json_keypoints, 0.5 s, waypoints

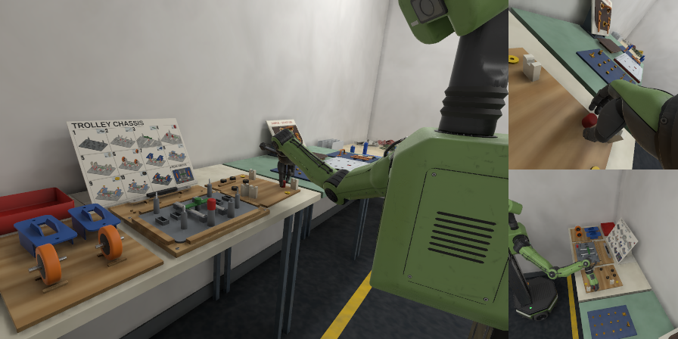R 528 -607 33, 1 -1 -100, 7 -100 1, 37, tips 15 21 124, 23 73 125, 7 73 125, -10 40 66. Base. Camera 129 464 383, 44 -86 -26, -88 -46 6
{"arm": {"points": [526.9, -606.2, 153.4, 525.6, -578.5, 33.2, 529.5, -635.2, 33.5], "thumb": [14.7, 21.2, 124.5], "index": [23.3, 73.1, 124.9], "middle": [6.5, 72.9, 125.2], "ring": [-10.0, 40.1, 65.7]}, "base": [0.0, 0.0, 0.000]}

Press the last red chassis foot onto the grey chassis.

{"arm": {"points": [526.7, -606.5, 154.0, 526.2, -586.8, 33.9, 529.0, -627.1, 34.1], "thumb": [14.8, 30.6, 124.5], "index": [23.3, 66.8, 124.9], "middle": [6.5, 63.6, 125.2], "ring": [-10.0, 40.0, 65.8]}}
